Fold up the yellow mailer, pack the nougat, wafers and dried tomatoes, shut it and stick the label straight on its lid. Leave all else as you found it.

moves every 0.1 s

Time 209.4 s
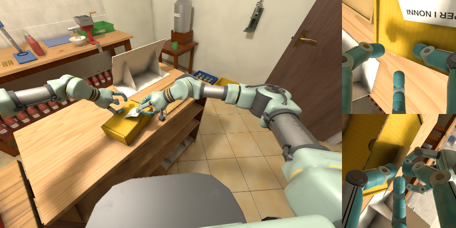C548 R465607356416554504448418526008t500489647i511506647m489507647e579569325 L435616375539579548520544412044t500530647i526485647m474485647e376552289

Rt500505500i494497500m505497500
Rt500505500i494497499m505497499
Rt500500499i498498499m506496499
Rt500504498i495496497m505496497
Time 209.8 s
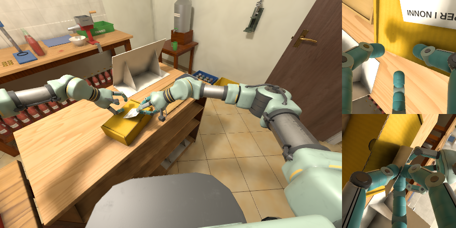C548 R465607356416554504448418526002t500490647i507505648m493505648e579569325 L435616375539579548520544412044t500530646i526485647m474485647e376552289

Rt500508495i491494494m508495494
hold
Rt500509496i491494495
Rm507494496 Lt500506503
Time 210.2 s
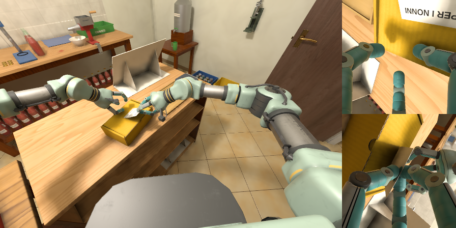C548 R465607356416554504448418526000t500492647i506505647m494505646e579569325 L435616375539579548520544412044t500530646i526485647m474485647e376552289

Ri492493495m508494495
hold
Rt500507496
R500498500 L500504500
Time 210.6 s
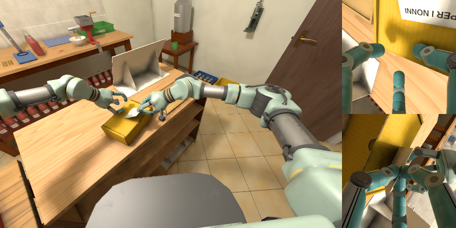C548 R465607356416554504448418526000t500492647i506504647m494504646e579569325 L435616375539579548520544412044t500529646i526485647m474485647e376552289

R500494500 L500501500
R499489500 L499494499
R497483501 L498486497
R492482503 L496476493
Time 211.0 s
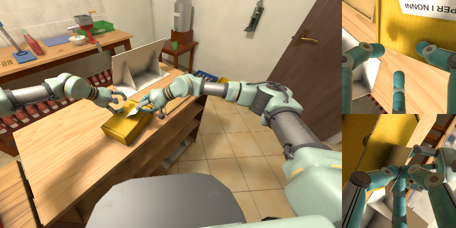C548 R464604356416555504448419527000t500492647i506504647m494504646e578567324 L434613374538579548520544412048t500535648i526485647m474485647e376551287

R484484505 L494467489t500499499
R478490507 L492468488t500496499
R475494510 L493475490t500496499
R476496510 L496484494t500497499
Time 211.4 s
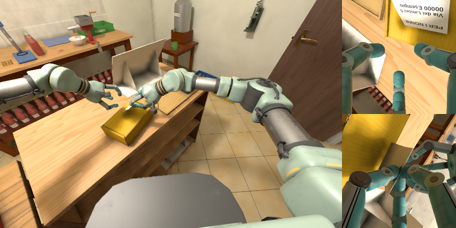C548 R456600360416555504448419526000t500492647i506504647m494504646e571565327 L431603371538579549520544413045t500531647i526485647m474485647e373546283

R481497508
R489498505
L502498498
hold
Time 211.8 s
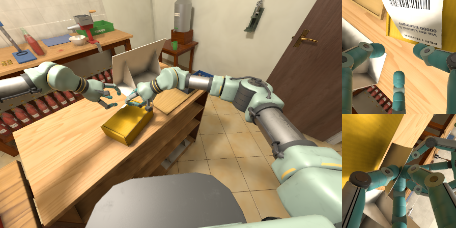C548 R452600362416555504448419526000t500492647i506504647m494504646e565565327 L431602371538579549520544413045t500530647i526485647m474485647e373545282

R501498498
hold
hold
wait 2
R502498498
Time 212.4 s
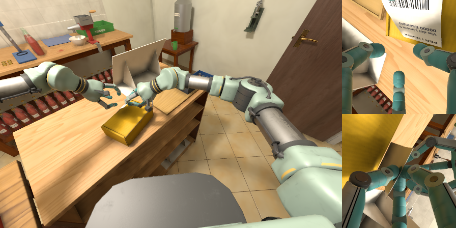C548 R452600362416555504448419526000t500492647i506504647m494504646e565565328 L431602371538579549520544413045t500530647i526485647m474485647e373545282

hold
hold
hold
R500501498
R500504498
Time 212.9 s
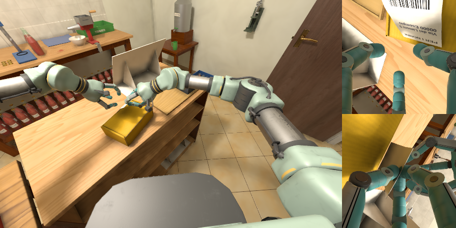C548 R452600362416555504448419526000t500492647i506504647m494504646e565565328 L431602371538579549520544413045t500530647i526485647m474485647e372545282

R499508498
R500511498
R503513496
R508513494
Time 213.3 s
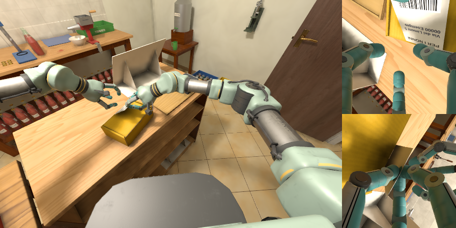C548 R452605361416555504448419526000t500492647i506504647m494504646e564567327 L431602371538579549520544413045t500530647i526485647m474485647e373545282

R509513494
R508512495
R505510497
R503507498
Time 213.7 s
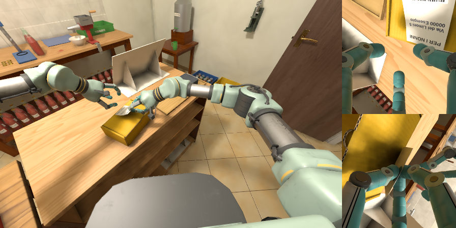C548 R454610360416555504448419526000t500492647i506504647m494504646e567571326 L431602371538579549520544413045t500530647i526485647m474485647e372545282

R502503498
hold
hold
hold
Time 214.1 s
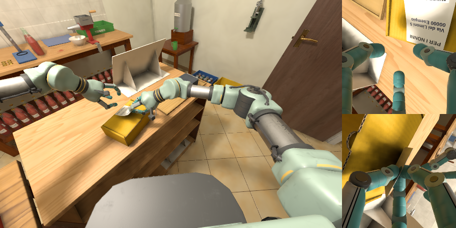C548 R454611360416555504448419526000t500492647i506504647m494504646e567571326 L431602371538579549520544413045t500530647i526485647m474485647e372545282

R502498498 L505503501
R503499498 L510508503
R503499498 L515516505e511506515
R503499497 L517520506e513506517
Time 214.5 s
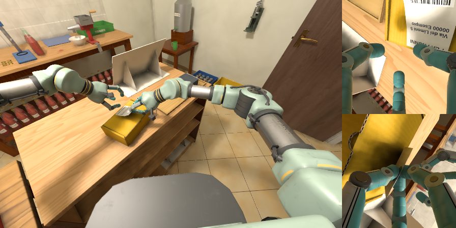C548 R455611360416555504448419526000t500492647i506504647m494504646e568571326 L435607372538579548520544413045t500530647i526485647m474485647e374546284

L515522504e511508514
R502498498 L511520502e509512512
L506516499
L504512498
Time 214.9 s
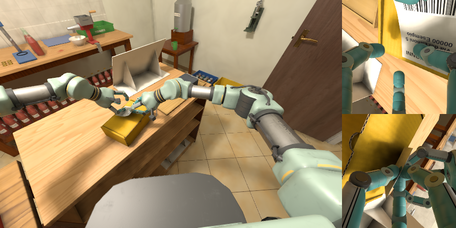C548 R455611359416554504448418526000t500492647i506504647m494504646e568571326 L438615373538579548520544413045t500530647i526485647m474485647e377550288

L503511498
L503510498
L502509499
L502509499500500501500
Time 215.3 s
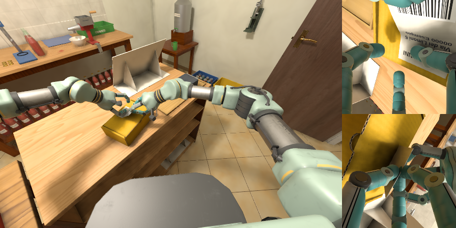C548 R455611360416555505448418526000t500492647i506504647m493504646e568572327 L439617373538578549520544413041t500525645i526485647m474485647e377552289

L501508500t500505502
Lt500508503
Lt500509504
Lt500511504
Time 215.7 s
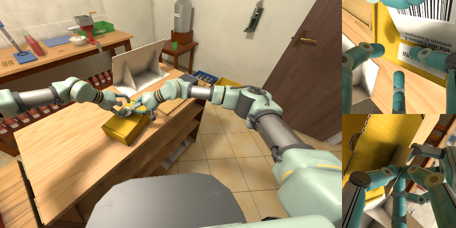C548 R455611360416555504448419526000t500492647i506504647m493504646e568572327 L439617373538579548520544412041t500524644i526485647m474485647e377552289

Lt500512505
Rt500506497i494496496m506496496 Lt500513505
Rt500502499i498499499m502499499 Lt500514505
Rt500499500i501500500m499500500 Lt500514504
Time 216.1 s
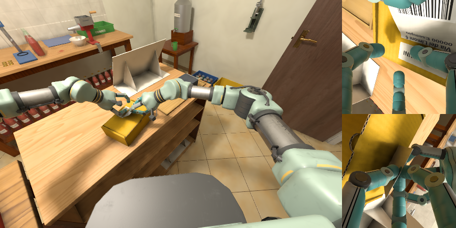C548 R455611360416555504448419526000t500491647i506504647m493504647e568572327 L439617374538579549520544413042t500526645i526485647m474485647e377552289

Rt500498500i502501500m498501500 Lt500515504
Rt500497500i503502500m497502500 Lt500516504
Rt500496500i504502500m496502500 Lt500517504
Rt500488499i511506500m490506500 Lt500517504
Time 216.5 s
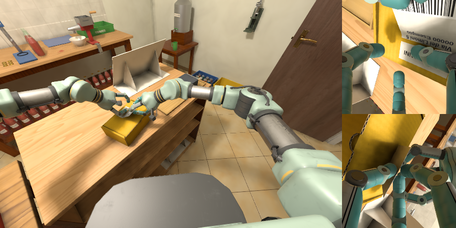C548 R455611360416555504448418526009t500487647i510506647m489506646e568572327 L438617374538579549520544413042t500527645i526485647m474485647e377552289

Rt500478498i517509500m484509500 Lt500518504
Rt500476498i517509500m484509500 Lt500518504
Rt500481497 Lt500518504
Lt500519504
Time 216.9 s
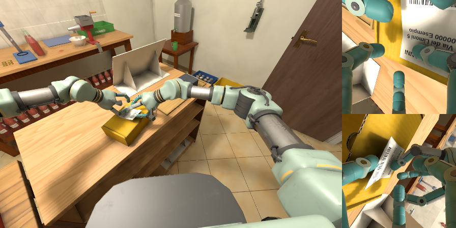C548 R455611360416554505449418526051t500460645i527515647m473515646e568572326 L439617374539578549520544413044t500529646i526485647m474485647e378552289

Rt500496499i502501500
Rt500500499
Rt500502501
Rt500504501
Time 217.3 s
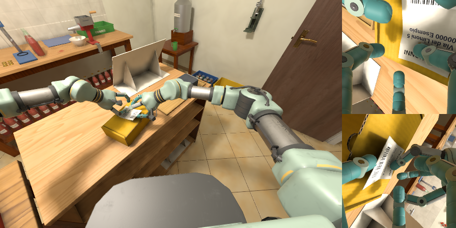C548 R455611360416554504449418526053t500460645i528516647m472516646e567572327 L439617374538578549520544413045t500530646i526485647m474485647e377552289

Rt500505501 Lt500516504
Rt500506501
Rt500505501 Lt500515504
Rt500504501
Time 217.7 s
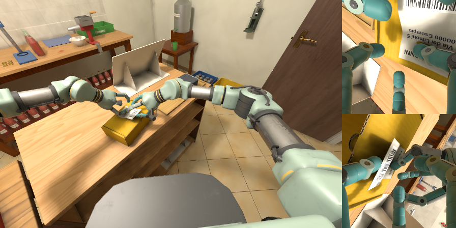C548 R455611360416554504448418526049t500466646i528516647m472516646e568572327 L439616374538578549520544413044t500530646i526485647m474485647e377552289

Rt500503501
hold
Rt500501500 Lt500514503
hold
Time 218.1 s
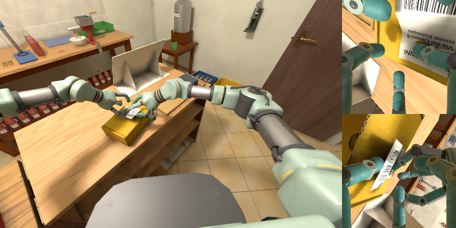C548 R455611360416554504448419526047t500469647i528516647m472516646e567572327 L439616374538578549520544413044t500530646i526485647m474485647e377552289

R502499499
R504499498
R507499496t500499500 Lt500514503
R509499495
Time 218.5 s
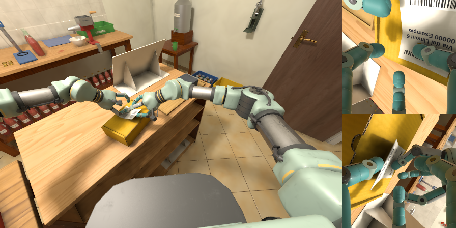C548 R456611360416554505449418526048t500468647i528516647m472516646e569572327 L439617374539578548520544413044t500529646i526485647m474485647e377552289

R510498495
R510497495t500500499
R508497496 Lt500513504
hold
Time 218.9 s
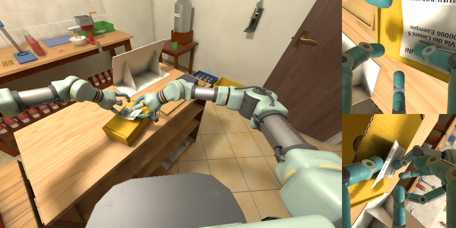C548 R458611358416554505449418526048t500467647i528516647m472516646e571572326 L439616374539578548520544412045t500531646i526485647m474485647e377552289

Lt500511504
Rt500500499 Lt500511503
Lt500511503
R504498499 Lt500511503
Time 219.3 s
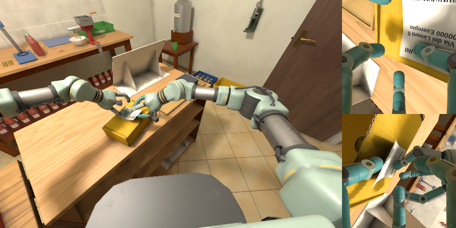C548 R459611358416554505449418526048t500467646i528516647m472516646e571572326 L439616374539579548520544412044t500530646i526485647m474485647e377552289

R505499498t500501500
R506500497 Lt500510503
R509500496
R512499494
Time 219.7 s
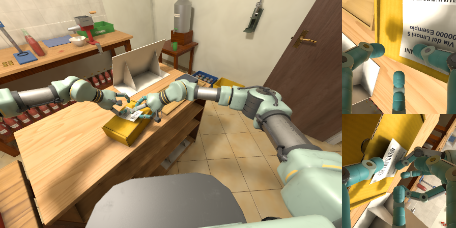C548 R461611357416554504448418526048t500468646i528516647m472516646e574571326 L439616374539579548520544412044t500530646i526485647m474485647e377552290

R512499494
R509499496
R505500497
Lt500510503
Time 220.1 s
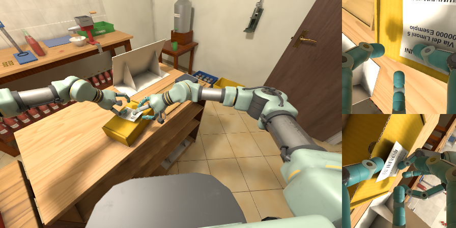C548 R464611356416554505448418526048t500468646i528516647m472516646e577571325 L439616374539579548520544412044t500529646i526485647m474485647e377552290

hold
R500499500
Lt500509503
hold
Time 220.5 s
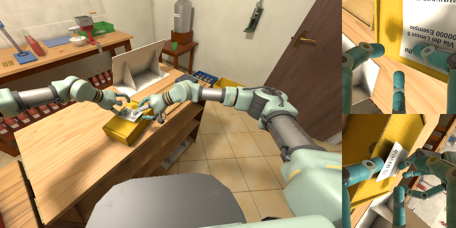C548 R464611356416554504448418526048t500468646i528516647m472516646e577571325 L439617374539579548520544412044t500529646i526485647m474485647e377552290

hold
R500500501
R499500501
Lt500509503
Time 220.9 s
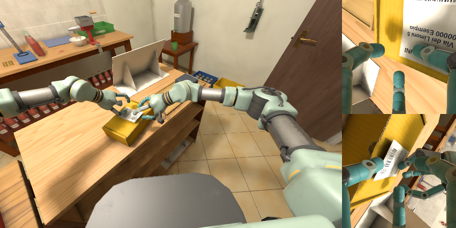C548 R464611356416554504448418526048t500468646i528516647m472516646e577571325 L439617374539579548520544412044t500529646i526485647m474485647e377552290

Lt500509503
Lt500509502
hold
hold
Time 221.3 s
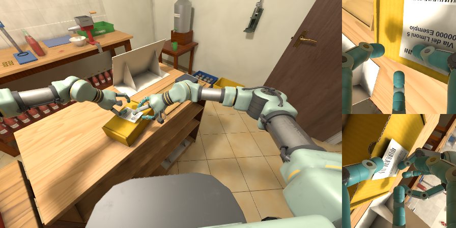C548 R464611356416554504448418526048t500468646i528516647m472516646e577571325 L439617374539579548520544412044t500529645i526485647m474485647e377552290

R507494497t500491500i507504500m493504500
R514487497t500483500i515509500m486509500
R524480508t500476500i521512500m480512500
R531475524t500474500i523514500m477513500
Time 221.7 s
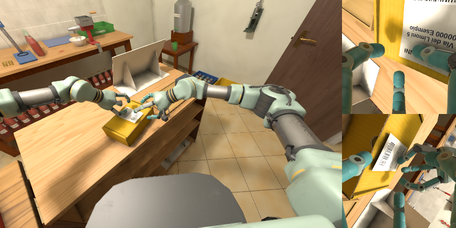C548 R470606357416555505448418526086t500448647i544525647m457525647e581569324 L439617374539579548520544412044t500529645i526485647m474485647e377552290

R536473541t500473500i524514499m476514500 L499505500t500510504
R536474549t500477500i523513499m476514499 L500500499
R530479544t500486500i516509499m484509499 L503493497
R522483532t500493500 L508487494501501502500
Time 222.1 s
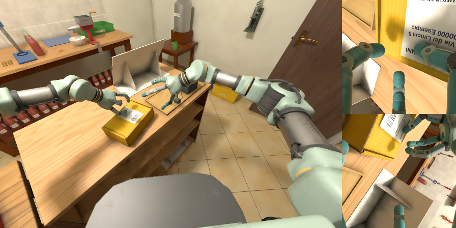C548 R482598373416554504448419527142t500421647i570541647m430541646e584565323 L439615373538579548520544412047t500533648i526485647m474485647e377551288

R512489516t500495499 L517486489502502504500
Rt500498499 L523489487503504505500t500499500
Rt500499500 L521500488503504505500t500494498
R501499498 L514510493t500493498
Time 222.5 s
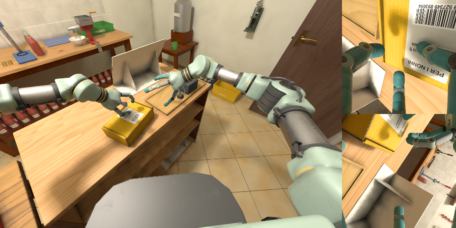C548 R484596376416554504448418526142t500418646i571541646m429541646e584564323 L446614369535580549513548413047t500534648i526485647m474485647e378548290

L506514497
L502511499
L500505499
hold
